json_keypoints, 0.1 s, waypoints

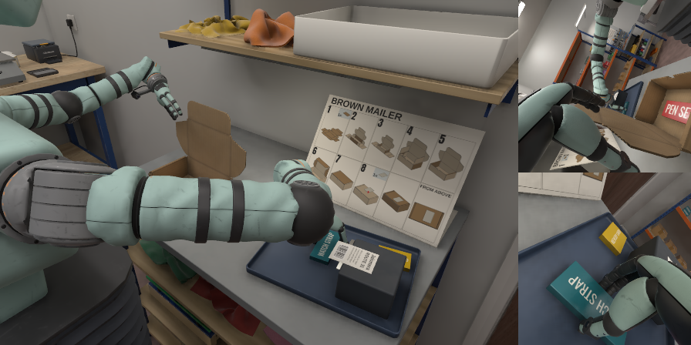R 539 -379 817, 0 0 -100, 20 -98 0, 42, tips 13 9 105, 18 64 106, 3 64 106. L 575 200 999, 9 -55 -83, 43 77 -47, 81, tips 13 9 104, 18 -87 105, 4 -87 105. Base. Camera -60 -647 1415, 66 53 -52, 62 -78 -1
{"right": {"points": [538.9, -379.9, 937.5, 532.7, -348.7, 817.6, 545.1, -409.9, 817.3], "thumb": [13.2, 8.9, 105.1], "index": [17.5, 64.0, 105.8], "middle": [3.1, 63.9, 106.0]}, "left": {"points": [564.9, 266.4, 1098.2, 597.1, 238.9, 975.2, 553.4, 161.4, 1022.2], "thumb": [12.7, 8.9, 103.8], "index": [17.7, -87.3, 104.8], "middle": [3.8, -87.5, 105.5]}, "base": [0.0, 0.0, 0.000]}

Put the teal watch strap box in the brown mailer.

{"right": {"points": [538.1, -379.5, 937.8, 533.6, -356.7, 817.8, 543.4, -402.1, 817.8], "thumb": [14.2, 30.9, 101.1], "index": [17.5, 53.0, 103.8], "middle": [4.1, 58.9, 104.0]}, "left": {"points": [563.5, 266.2, 1098.2, 596.9, 239.3, 975.4, 553.7, 161.3, 1021.9], "thumb": [12.7, 8.7, 104.4], "index": [18.2, -87.7, 104.9], "middle": [3.8, -87.7, 105.5]}}
